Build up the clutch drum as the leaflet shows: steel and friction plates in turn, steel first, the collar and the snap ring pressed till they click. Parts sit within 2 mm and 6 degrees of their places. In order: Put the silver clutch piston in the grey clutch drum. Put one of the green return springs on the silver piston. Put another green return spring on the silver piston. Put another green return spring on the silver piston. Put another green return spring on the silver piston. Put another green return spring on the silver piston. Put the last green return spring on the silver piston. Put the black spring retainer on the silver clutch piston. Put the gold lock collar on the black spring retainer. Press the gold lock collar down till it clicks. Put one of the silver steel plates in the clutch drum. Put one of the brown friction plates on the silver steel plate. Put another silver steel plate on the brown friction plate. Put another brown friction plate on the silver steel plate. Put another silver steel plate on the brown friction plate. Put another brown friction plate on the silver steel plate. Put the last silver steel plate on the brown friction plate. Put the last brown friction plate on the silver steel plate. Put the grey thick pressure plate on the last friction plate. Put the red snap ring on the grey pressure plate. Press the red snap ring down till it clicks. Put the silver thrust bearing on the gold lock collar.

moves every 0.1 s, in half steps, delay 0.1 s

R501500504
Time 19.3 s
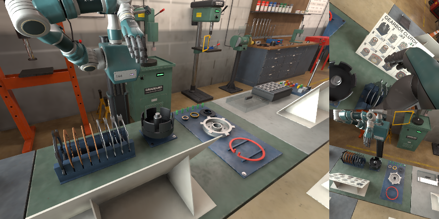C530 R476537420499600500549500413096t515488623i521606624m504606625r487607622l472604602e392502400

B499503500
B497511500
B493522500
B489534501
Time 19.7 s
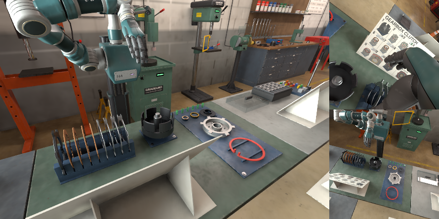C530 R479538423500600500549500413096t515488623i521606624m504606625r487607622l472604602e395502403

B486545501
B484554501
B482560501
B480564502
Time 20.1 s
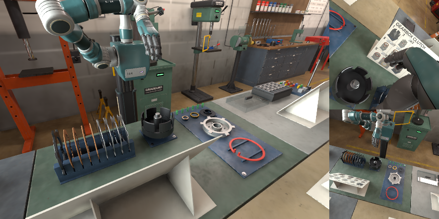C530 R494537439499600500550500413096t515488623i521606624m504606625r487607622l472604602e411501419

B479566502
B479567501
B480565501
B481561501
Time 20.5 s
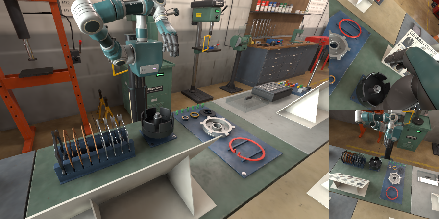C530 R516537462499600500550500413096t515488623i521606624m504606625r487607622l472604602e430502440

B483555501
B485548501
B488539501
B491529501
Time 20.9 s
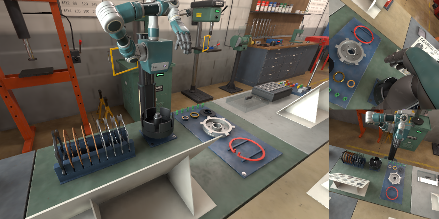C530 R528537476499600500550500414096t515488623i521606624m504606625r487607622l472604602e445502455

B495518500
hold
hold
hold
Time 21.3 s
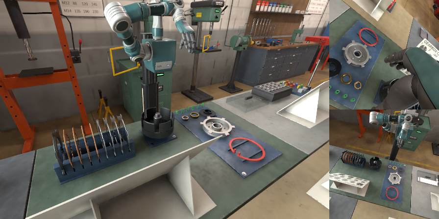C530 R532538479499600500550500414096t515488623i521606624m504606625r487607622l472604602e448502458

hold
hold
hold
hold
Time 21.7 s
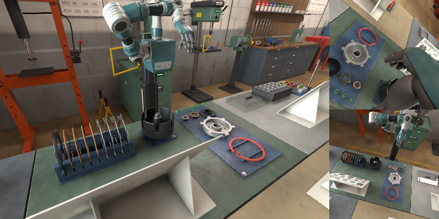C530 R531537479499600500550500414096t515488623i521606624m504606625r487607622l472604602e448502458

hold
hold
hold
R503500503500498500500
R507500502498496499500
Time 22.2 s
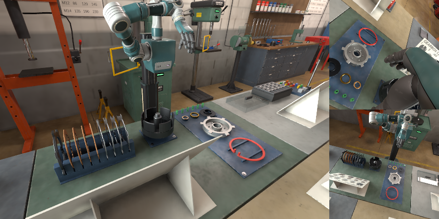C530 R531537479499600500550500414096t515488623i521606624m504606625r487607622l472604602e448502458

R512500499496492499500
R517500495493486498500
R523502492493482498500
R528502489491478496500
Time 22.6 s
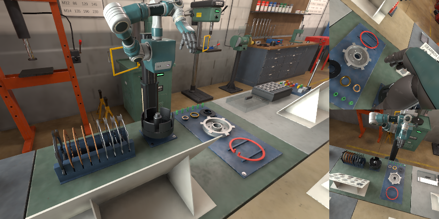C530 R534538478501600497557497418096t515488623i521606624m504606625r487607622l472604602e449503457

R531500486487474497500
R537500484483468496500e497514490
R541500481480466495500
R542498479476462494500
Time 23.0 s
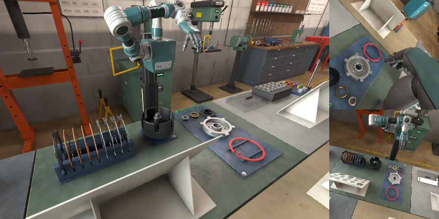C530 R541538474504599488572489431096t515488623i521606624m504606625r487607622l472604602e450506455

R545498476470458495500
R549496475464456495500
R551496474459454494500
R551492472453454494500
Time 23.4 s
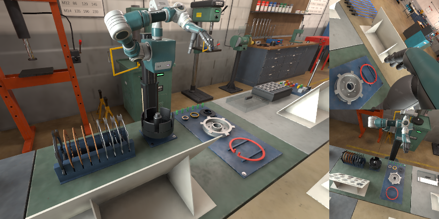C530 R551537467514594469588474460096t515488623i521606624m504606625r487607622l472604602e450511452

R551492472447452495500
R551490472441452497500e500536484
R551486474435452496500e499542482
R550484477426452494500e499546482
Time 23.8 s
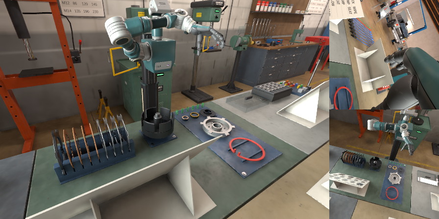C530 R564534460534573441593464510096t515488623i521606624m504606625r487607622l472604602e451518449

R547484482420452494500e497546482
R543486489414454495500e498546484
R540486496410456495500e498546486
R536486505403458494500e496548486
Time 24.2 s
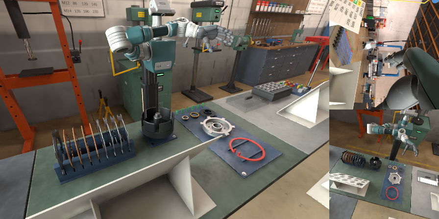C530 R572530456556537426583478552096t515488623i521606624m504606625r487607622l472604602e451527446

R530488513399462493500e495548487
R525494525394464490500e497550488
R522500536391464487500e497550490
R517508549389464486500e500550492
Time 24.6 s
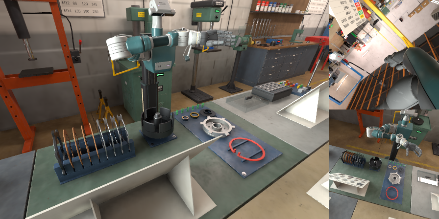C530 R579525460576481438565520574096t515488623i521606624m504606625r487607622l472604602e451536444

R510516563384462483500e496546493
R504528580377458478500
R499546591376454476500
R498562596383450479500
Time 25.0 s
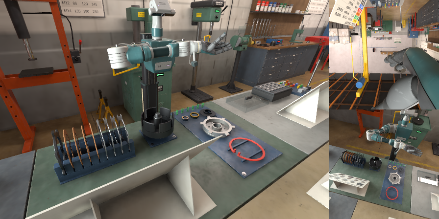C530 R581528475580440497553567552096t515488623i521606624m504606625r487607622l472604602e451544443

R498574587395446486500
R500584572406446496500e533496500
R503594551413450508500e542484502
R507600525419458521500e550480503
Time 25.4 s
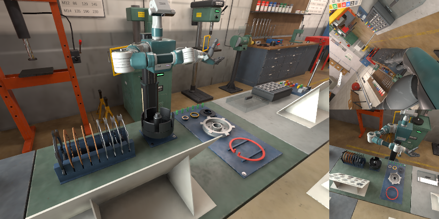C530 R579545494562456565547587514096t515488623i521606624m504606625r487607622l472604602e458545443

R509604496421466531500e555472506
R510606466423474537500e556462510
R511598439423482539500e559460514
R508586419425488538500e558464516
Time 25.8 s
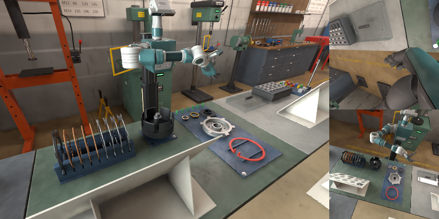C530 R580568491547511588529591472096t515488623i521606624m504606625r487607622l472604602e469538444

R506572405427494538500e554468517
R502558398429498535500e550472518
R500542395432500532500e548474518
R496528396438500531500e546480519
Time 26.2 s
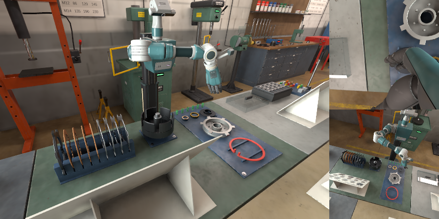C530 R581585470533563570511571431096t515488623i521606624m504606625r487607622l472604602e479533448

R493514401442502530500e540482519
R490504407445504527500e540484519
R489494416451504525500e536486518
R489486426456504522500e531492515
